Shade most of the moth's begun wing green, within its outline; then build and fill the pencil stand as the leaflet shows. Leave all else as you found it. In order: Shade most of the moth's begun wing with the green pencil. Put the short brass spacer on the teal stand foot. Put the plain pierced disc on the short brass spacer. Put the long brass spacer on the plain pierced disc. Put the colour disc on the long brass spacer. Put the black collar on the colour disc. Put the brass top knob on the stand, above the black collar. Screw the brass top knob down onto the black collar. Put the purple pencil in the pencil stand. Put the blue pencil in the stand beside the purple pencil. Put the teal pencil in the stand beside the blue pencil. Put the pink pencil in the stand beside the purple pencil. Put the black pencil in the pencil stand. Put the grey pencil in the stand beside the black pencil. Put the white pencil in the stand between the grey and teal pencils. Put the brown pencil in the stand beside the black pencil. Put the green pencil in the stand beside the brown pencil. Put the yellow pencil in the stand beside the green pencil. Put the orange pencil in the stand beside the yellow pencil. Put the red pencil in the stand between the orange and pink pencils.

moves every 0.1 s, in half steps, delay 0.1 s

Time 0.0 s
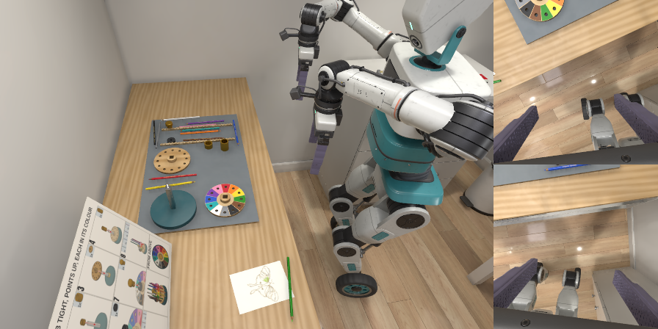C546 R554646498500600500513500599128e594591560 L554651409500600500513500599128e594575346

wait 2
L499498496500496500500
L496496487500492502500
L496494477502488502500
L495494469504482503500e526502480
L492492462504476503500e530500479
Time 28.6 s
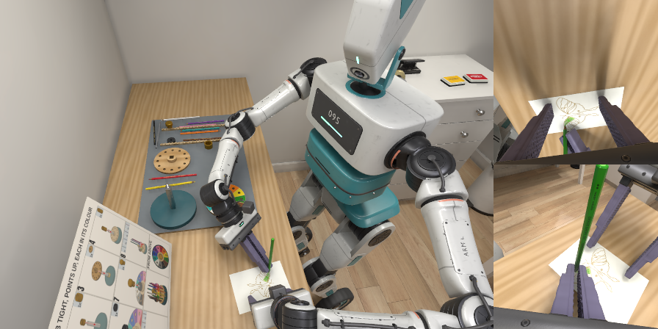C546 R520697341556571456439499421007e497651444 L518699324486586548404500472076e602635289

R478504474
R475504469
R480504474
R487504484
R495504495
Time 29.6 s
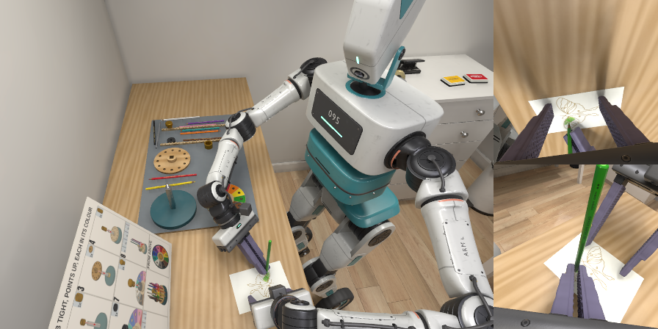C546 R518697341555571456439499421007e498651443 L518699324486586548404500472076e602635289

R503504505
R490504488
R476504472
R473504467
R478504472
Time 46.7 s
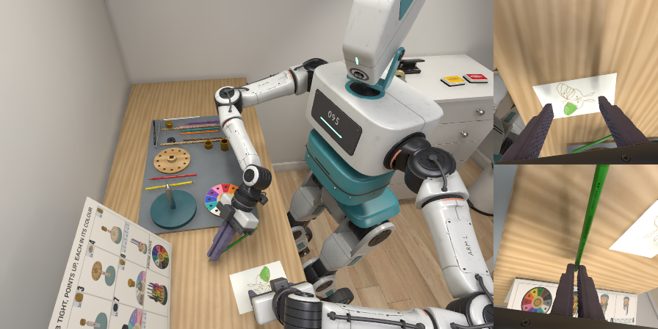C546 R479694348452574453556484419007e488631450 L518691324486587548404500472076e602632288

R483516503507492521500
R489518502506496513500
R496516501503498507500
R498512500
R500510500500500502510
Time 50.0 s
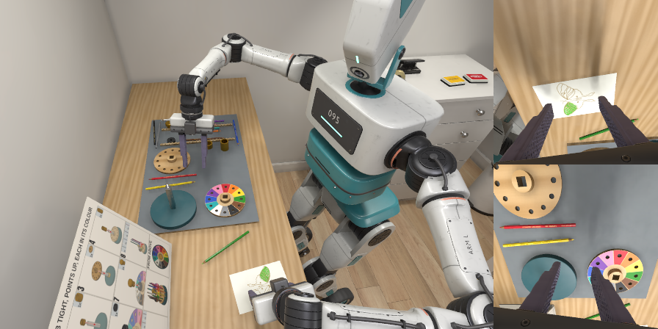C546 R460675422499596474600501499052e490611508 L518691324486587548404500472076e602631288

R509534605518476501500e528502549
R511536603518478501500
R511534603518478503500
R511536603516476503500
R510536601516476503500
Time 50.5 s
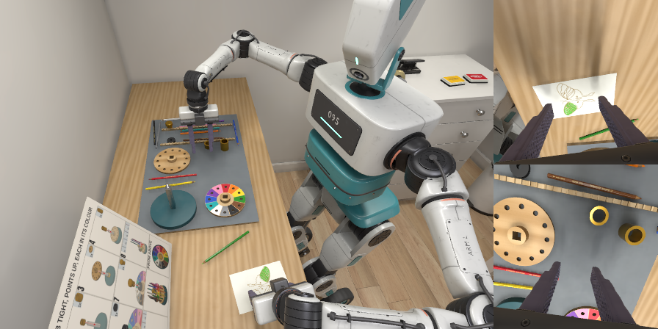C546 R463684451501599489598502522052e499613522 L518690324486587548404500472076e602632288

R509530591516480503500
R508524576514482502500
R505518554508488499500
R503512533506494499500
R502506514504496501500
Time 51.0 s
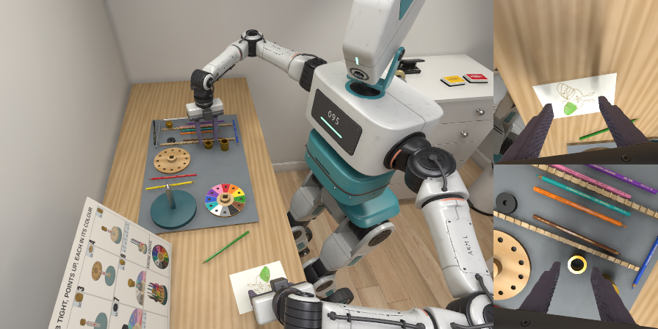C546 R465691471501600499593500537052e508617533 L518690324486587548404500472076e602632288

hold
hold
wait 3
R500498502
hold
hold
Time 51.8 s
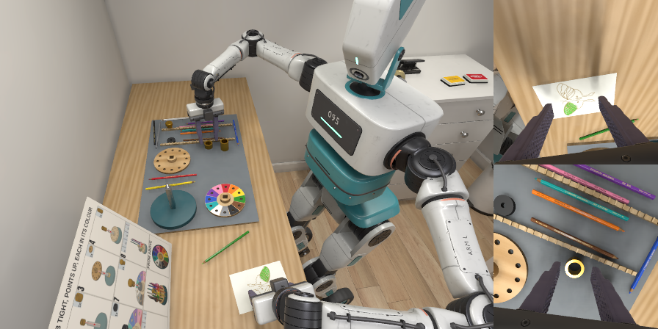C546 R466691472500600500592500539052e509617533 L518691324486587548404500472076e602632288

hold
R500504500
R498512498
R498522498
R498528498
R498524498
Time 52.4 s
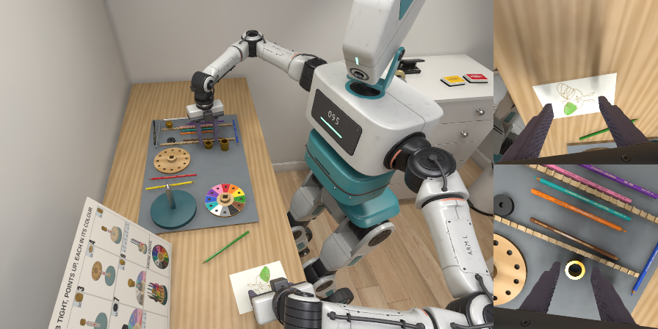C546 R465693472500600500592500538052e508617533 L518691324486587548404500472076e602632288

R500518498
R500510500
hold
R500500500
R500500500500500500460
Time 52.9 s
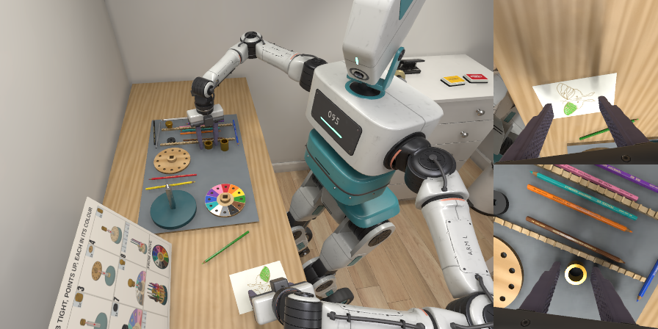C546 R465698472500600500592500538052e508618532 L518691324486587548404500472076e602632288

R500500500500500500460
R500500500500500500460
hold
R500500500500500500460
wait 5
R500494498
R499486496500502500500
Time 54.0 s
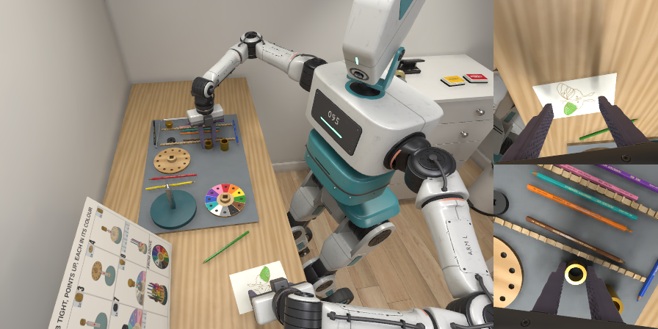C546 R465697472500600500592500538033e508618532 L518691324486587548404500472076e602632288

R495474483500506500500
R491464468500510500500e481484481
R486458447500516500500e467476464
R482458428500522500500e456476448
R478458415500526500500e452480437
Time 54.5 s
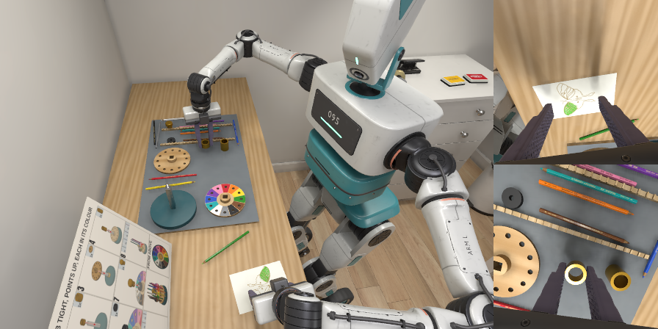C546 R463689463500600500596500529033e503615528 L518691324486587548404500472076e602632288

R477458409498526502500
R477460409498526500500
R475458407500528500500
R475460407500528502500
R477460407500528502500
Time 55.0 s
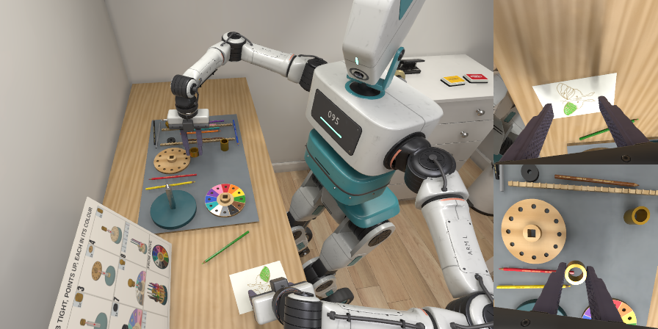C546 R456678438501600500600499503033e490610507 L518691324486587548404500472076e602632288

R477458409498528502500
R475458409498528502500
R475460407500528502500
R477462409500526502500
R479464419500524502500
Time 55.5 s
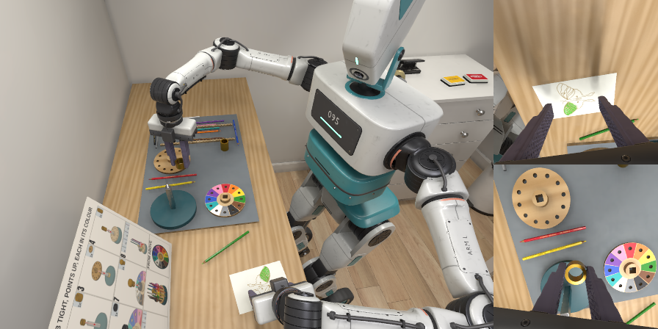C546 R450666412501600500597499476033e485604481 L518691324486587548404500472076e602632288

R483470434500520502500
R487478453500514502500 L500500500
R492486472500508502500
R496494487498504502500
hold
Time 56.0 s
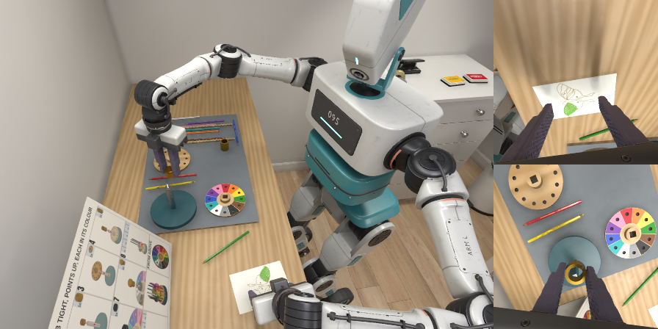C546 R446660399500600500593500463033e486602462 L518691324486587548404500472076e602632288

R498500500500500500500
hold
hold
R497502491
R493504483
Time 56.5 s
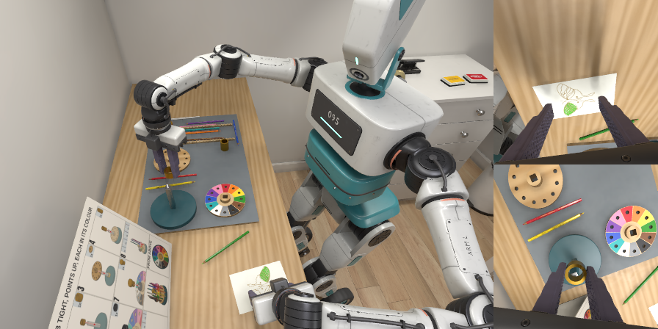C546 R446660398500600500593500462033e486602461 L518691324486587548404500472076e602632288

R490512474
R491520470
R493528479
R497530491
R498526498500500500500
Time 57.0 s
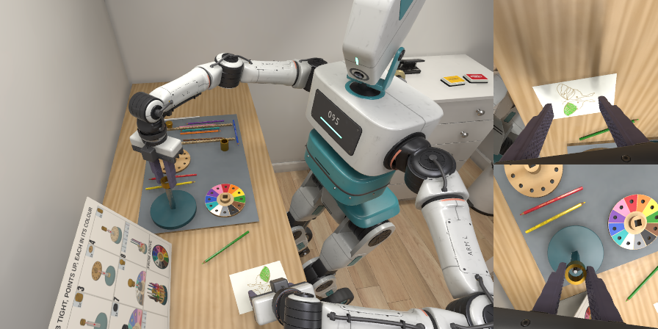C546 R444665392500600500593500462033e488605453 L518691324486587548404500472076e602632288

R500520500
R500512500
R500506500
hold
hold
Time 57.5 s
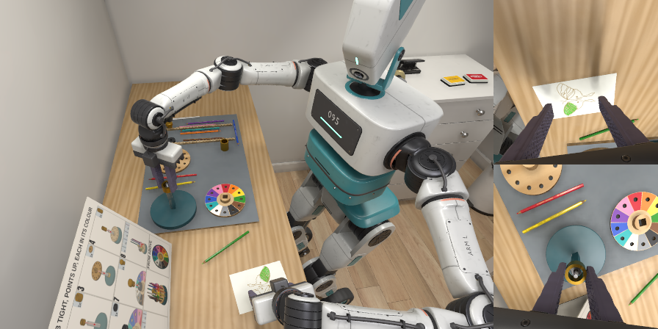C546 R444670392500600500593500462033e488607453 L518691324486587548404500472076e602632288

R500500500
hold
R500502500
R500508500
R500520500
R500538500
R500552502
R500560502
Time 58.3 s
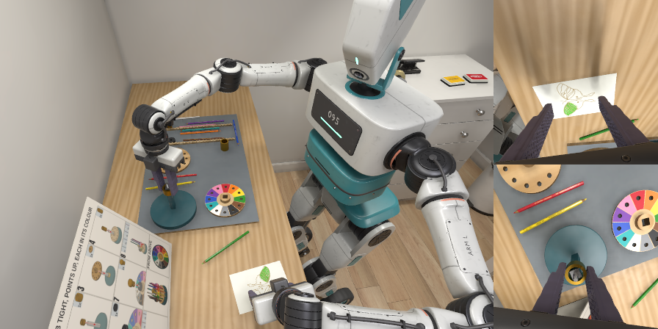C546 R444674392500600500593500462033e487609453 L518691324486587548404500472076e602632288

R500564500
R500560498
R500552500
R500538500
R500524500500500500513
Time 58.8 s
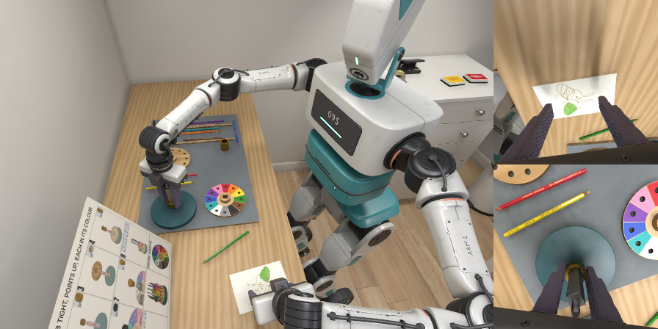C546 R444691392500600500593500462033e486617454 L518691324486587548404500472076e602632288

R500510500
hold
hold
R500502500
hold
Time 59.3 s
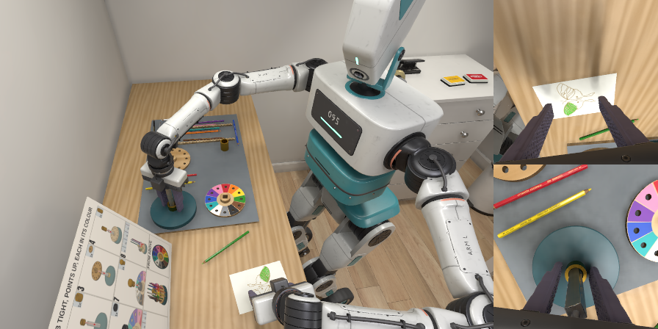C546 R444694392500600500593500462046e486619453 L518691324486587548404500472076e602632288

hold
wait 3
R500490500
R501480504
R508464515500498500500
R514452529500496500508e490466545
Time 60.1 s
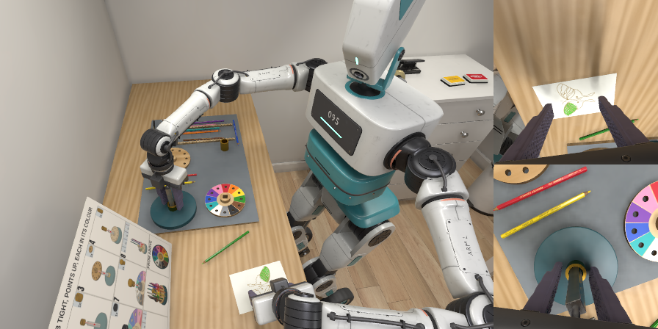C546 R444691393500600500593500463046e486618454 L518691324486587548404500472076e602632288

R523444546500494500500e489458567
R530442564500492500500e492458588
R534444577500490498500
R535448583500488498500
R528458588500488498500
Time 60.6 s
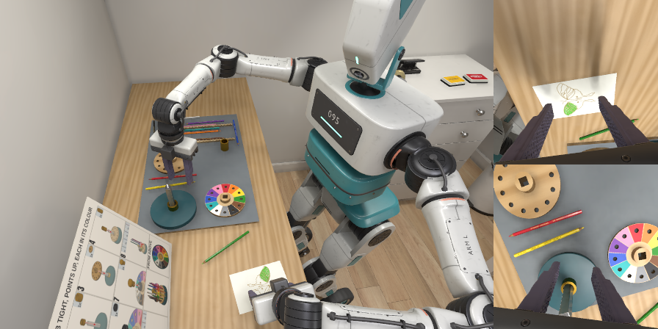C546 R451676409499600500595501470054e484608474 L518691324486586548404500472076e602631288

R515468594502486498500
R498484595502484498500
R484502595500484498500
R468520586500484498500
R453536573502484498500
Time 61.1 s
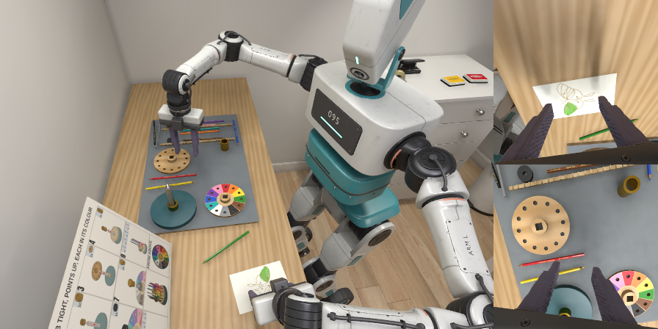C546 R452671434499600499599501483054e488606499 L518691324486586548404500472076e602631288

R442554557502486498500
R437564548502488500500
R441562541502490500500
R448552534500492500500
R464538520500494502500
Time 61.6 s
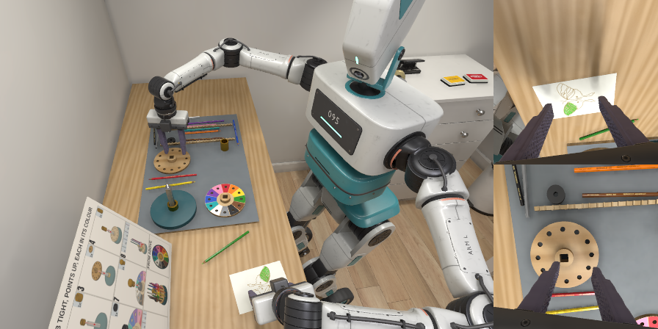C546 R436686448501600500600499495054e488613502 L518691324486587548404500472076e602631288

R480522513
R489508506
hold
R500500500500500500500
hold
R500502500
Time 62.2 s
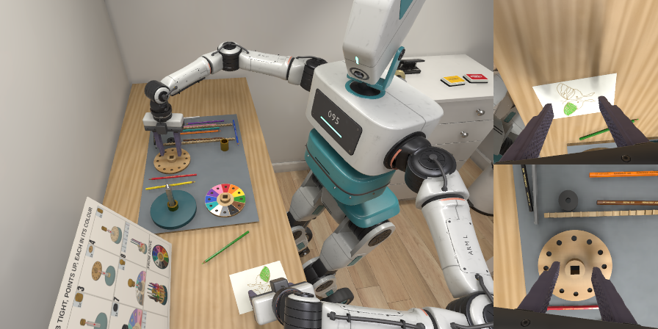C546 R432690451500600500600500497054e487616501 L518691324486587548404500472076e602631288

R500506498
R500510498
R498520498
R499526496
R499524496
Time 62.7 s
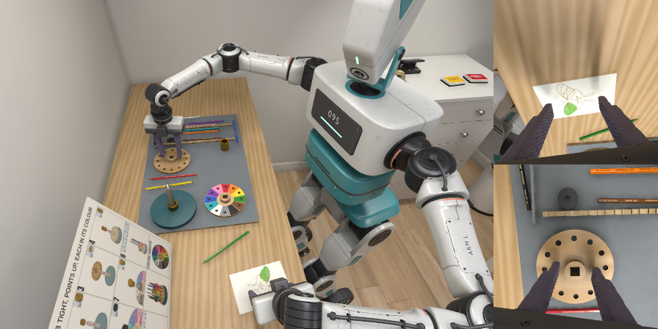C546 R432694450500600500600500497054e487617501 L518691324486587548404500472076e602631288

R500516498
R500508498
hold
hold
R500500500500500500460
R500500500500500500460
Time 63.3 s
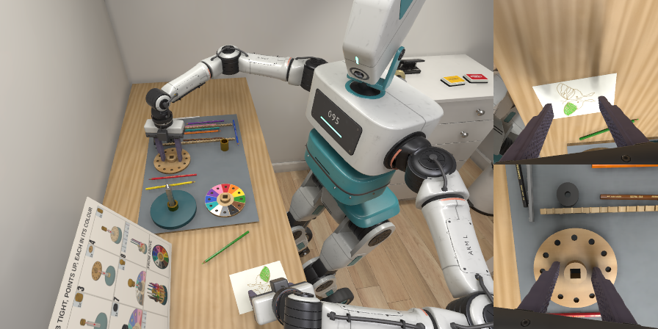C546 R432697450500600500600500497054e487619500 L518691324486587548404500472076e602631288

R500500500500500500460
R500500500500500500460
R500500500500500500490
R500500500500500500490e500494498
R500500500500500500490e500494500
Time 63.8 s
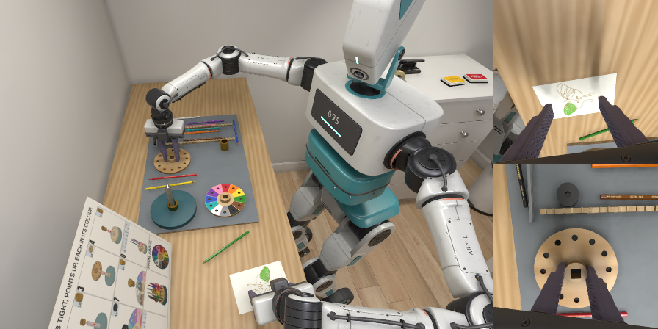C546 R432697450500600500600500497035e487618500 L518691324486587548404500472076e602631288

Re500498500
hold
hold
hold
hold
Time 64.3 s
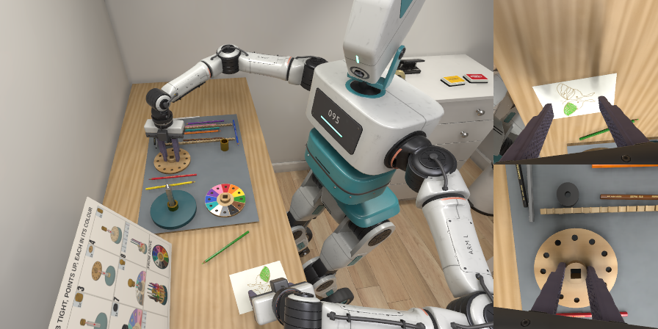C546 R432697450500600500600500497035e487618500 L518691324486587548404500472076e602631288

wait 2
R500492500
R501482496
R499466482
R500454465
R499442447
R497434431
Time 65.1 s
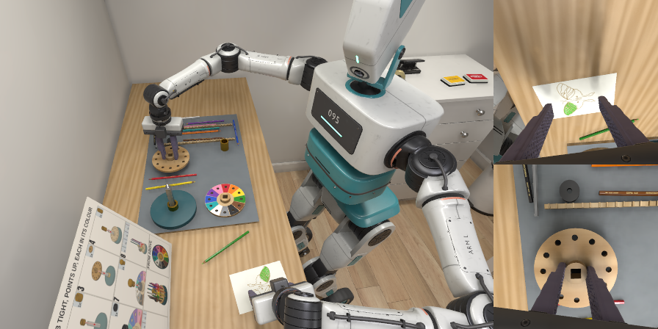C546 R432690446500600500600500497035e486615497 L518691324486587548404500472076e602631288

R497432418
R498434415
R498432415
R498434416
R497440422
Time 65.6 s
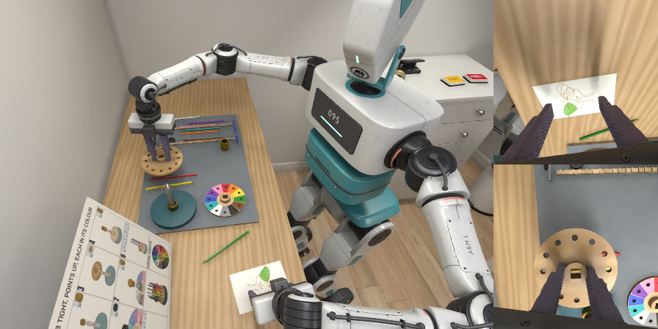C546 R431672424500600500600500497035e484608478 L518691324486587548404500472076e602631288

R497448433
R498462453
R500478474
R500490490
hold
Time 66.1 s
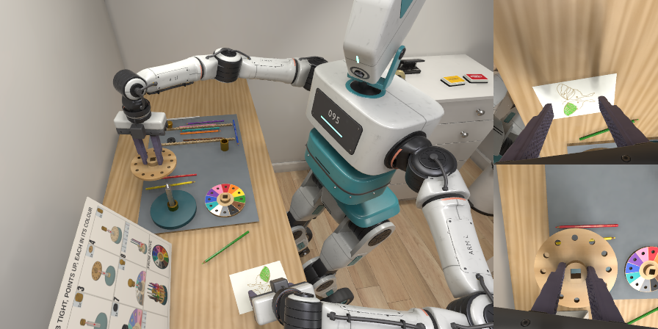C546 R431660409500600500600500497035e487603458 L518691324486587548404500472076e602631288

hold
R506500491
R513500482
R526502466
R534502455498500500500
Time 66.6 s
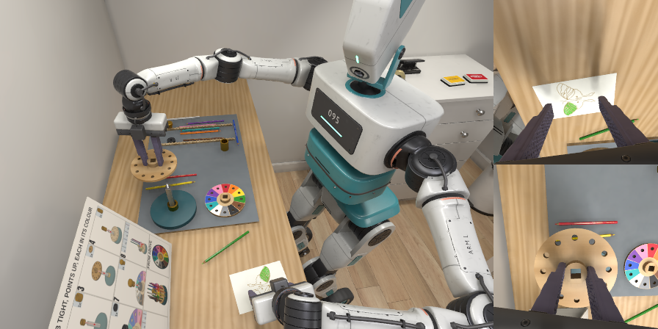C546 R432659408500600500600500497035e487603457 L518691324486587548404500472076e602631288

R539502448
R541504448
R536512455
R526520468
R513528482
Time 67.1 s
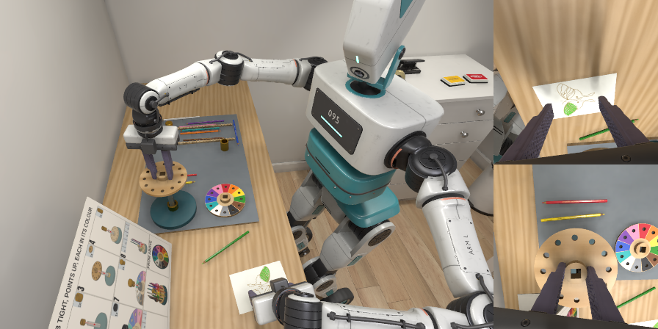C546 R442661394500600500600500497035e488603453 L518691324486587548404500472076e602631288

R503530492
R500526500
R500518500
R500512500
hold
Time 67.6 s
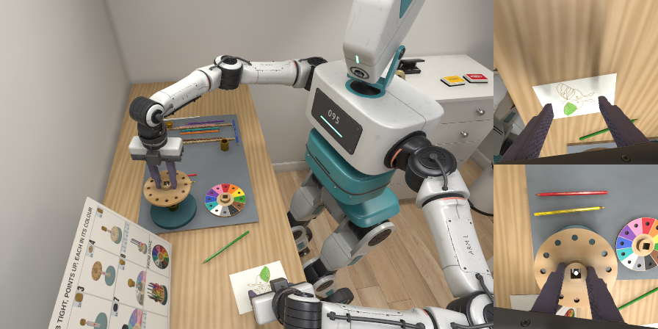C546 R444667392500600500600500497035e488606453 L518691324486587548404500472076e602631288

R500510498
hold
hold
R500498498
hold
R500506498
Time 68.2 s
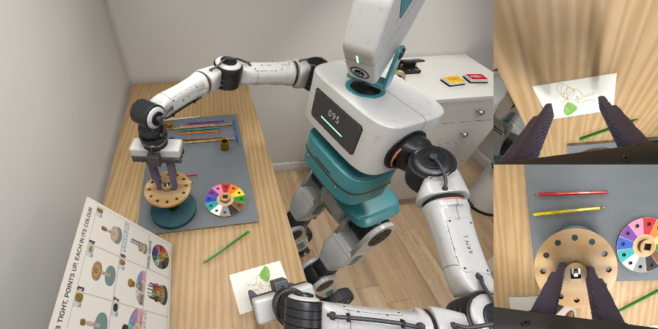C546 R444669392500600500600500497035e487607453 L518691324486587548404500472076e602631288

R500514498
R500530498
R500544498
R500554498
R500556498
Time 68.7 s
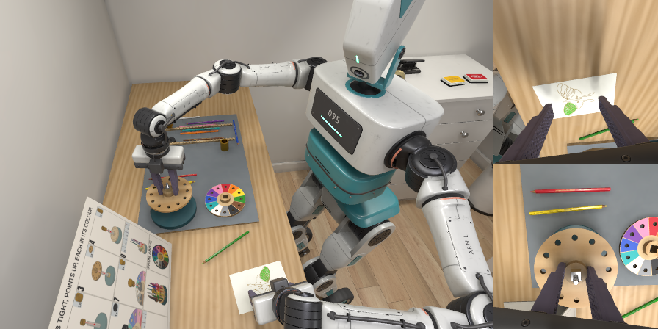C546 R444675392500600500600500497035e487610453 L518691324486587548404500472076e602631288

R500550498
R500540498
R500526498
R500514498500500500513
hold
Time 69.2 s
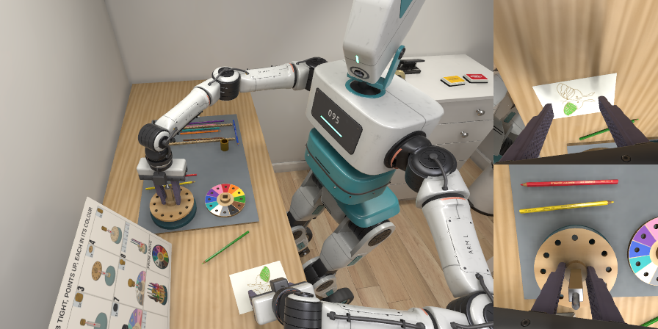C546 R444687392500600500600500497035e486616454 L518691324486587548404500472076e602631288

R500502498
hold
hold
hold
hold
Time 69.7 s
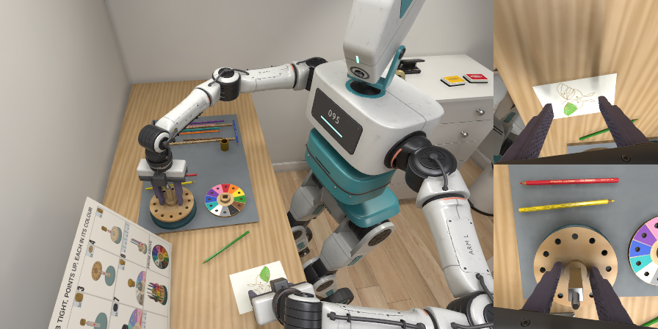C546 R444688391500600500600500497048e486616453 L518691324486587548404500472076e602631288

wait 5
R500502502
hold
hold
R500502502
hold
R500500502
R500494502
R501486504
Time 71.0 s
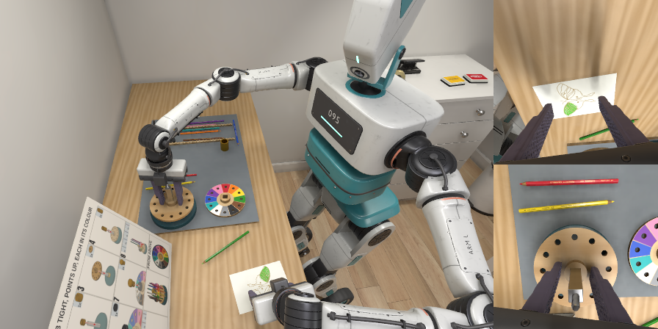C546 R444688392500600500600500497048e486616454 L518691324486587548404500472076e602631288

R503476517498498500500e494478525
R504472535498496500504
R506478560500494500500
R511486579500492500500
R513492593500490500500
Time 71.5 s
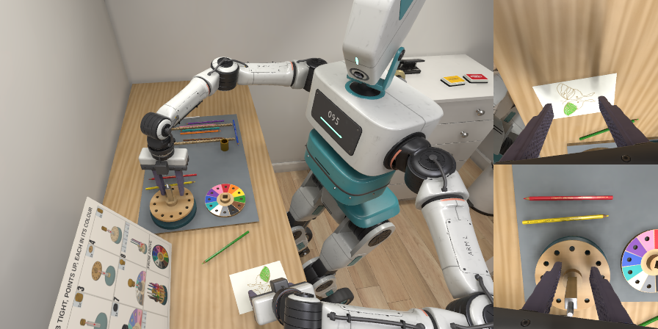C546 R445682400500600499600500500048e484611464 L518691324486587548404500472076e602632288

R514498600500490498500
R516502602500490498500
R518502602500490498500
R524500601502490498500
R530500600502488498500
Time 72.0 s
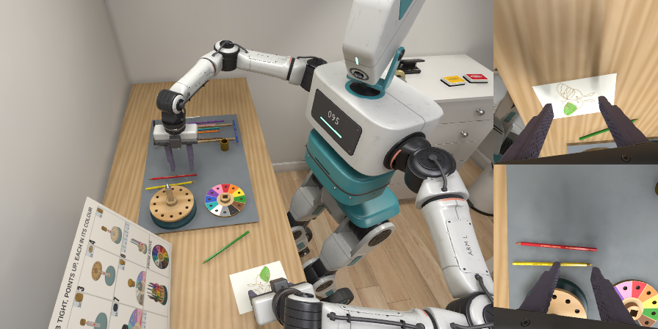C546 R449682427499600499600501509052e486610493 L518691324486586548404500472076e602632288

R537502597500486498500
R541502594500486498500
R548504587502486498500
R555506582502486498500
R565508572502484498500
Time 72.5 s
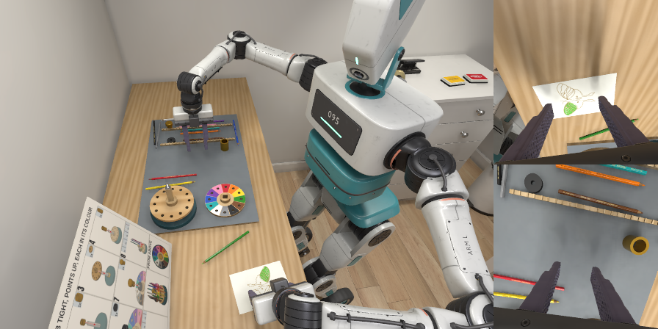C546 R460682453500600499598501522052e496612519 L518691324486586548404500472076e602632288

R573510561500482498500
R573512547500484498500
R567514535500488498500
R547510524502490498500
R528506515502494498500
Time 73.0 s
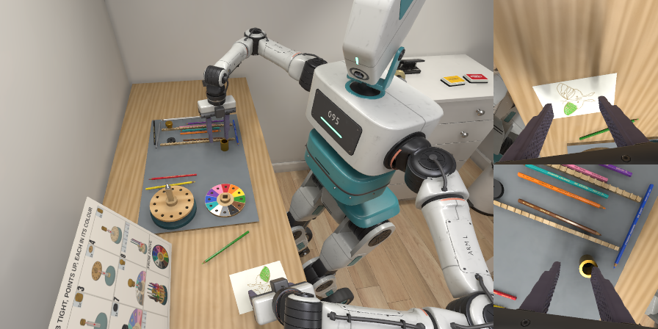C546 R478685468499600499593501536052e512616536 L518691324486586548404500472076e602632288

R513502506
hold
hold
hold
R500506500
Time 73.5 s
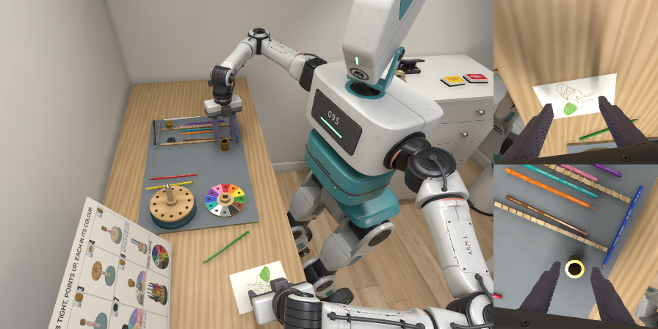C546 R482686470500600500592500538052e514617538 L518691324486587548404500472076e602632288

R500514500
R498522498
R498528498
R498526498
R500520500e500496498
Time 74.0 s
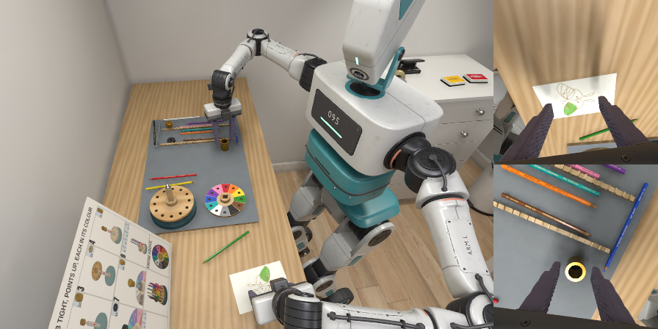C546 R482690470500600500592500538052e514618537 L518691324486587548404500472076e602632288

R500510498
hold
R500500500
R500500500500500500460
R500500500500500500460
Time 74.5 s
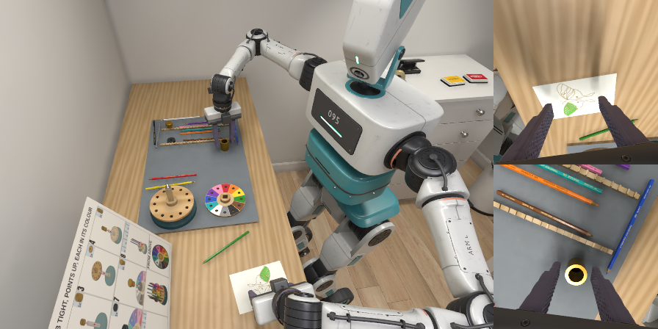C546 R482693469500600500592500538052e513617537 L518691324486587548404500472076e602631288

R500500500500500500460
R500500500500500500460
R500500500500500500490
R500500500500500500490
R500500500500500500490
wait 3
R500494500
R499484496
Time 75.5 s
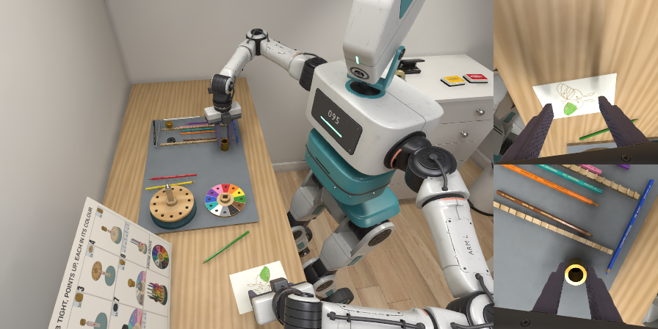C546 R482693469500600500592500538033e513617537 L518691324486587548404500472076e602631288

R491472482
R483464467500502500500
R475458445500506500500
R465456427500508500500
R461458417500508500500e437470425
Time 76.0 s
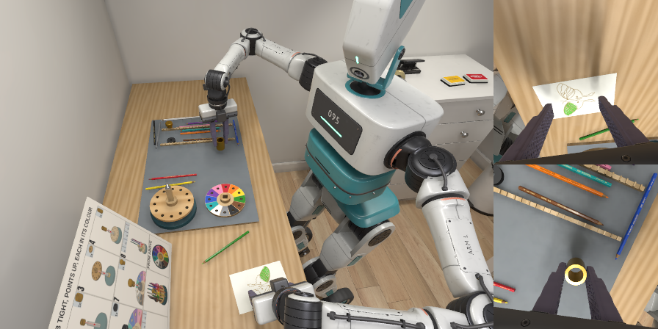C546 R477684460501600500593499536033e507615532 L518691324486587548404500472076e602631288

R458458412498508502500e446468424
R456458410498508502500e451472419
R456458410500508502500e456472414
R456460410500508502500
R458460410500510502500
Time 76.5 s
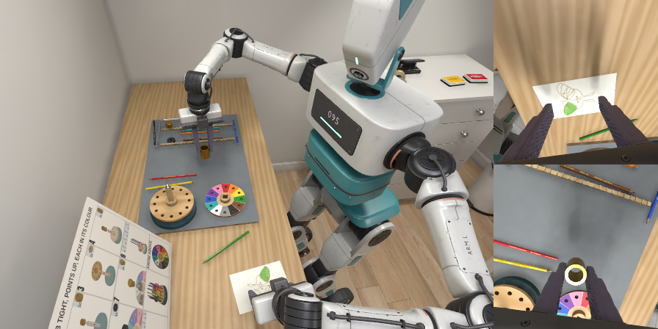C546 R466673436501600500596499528033e492607509 L517690324486587548404500472076e602632288

R458460412498510502500
R458460410498508502500
R456460410500508502500
R458460412500508502500
R462462421500508502500
